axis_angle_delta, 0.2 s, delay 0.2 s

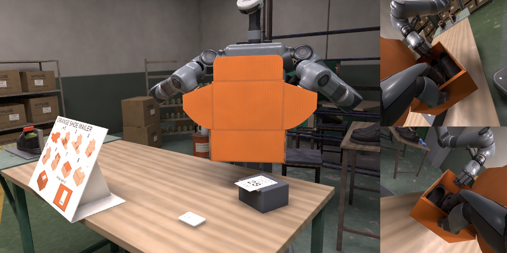R 512 -162 992, -1 1 -100, -1 100 1, 4, tips 17 36 123, 24 56 125, 6 57 125, -13 56 121. L 514 81 988, 0 -1 -100, 1 100 -1, 4, tips 17 -36 123, 24 -56 125, 6 -56 125, -13 -57 121. Base. Camera 1611 -50 1239, -96 -18 -21, -17 98 -4

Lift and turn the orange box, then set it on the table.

right position: -0.1 -0.1 0.1; rotation: -0.70 -0.42 -0.57 0.3; gripper: 0.0; thumb: 0.4 2.5 -1.0; index: -0.2 -2.0 -0.9; middle: 0.0 -0.6 -0.2; ring: 0.0 -0.7 -0.3
left position: 0.0 0.1 0.0; rotation: 0.39 -0.11 0.92 0.4; gripper: 0.0; thumb: 0.4 -2.5 -1.0; index: -0.1 1.5 -0.7; middle: 0.0 1.3 -0.7; ring: 0.0 0.5 -0.2
base: -0.3 0.0 -14.7
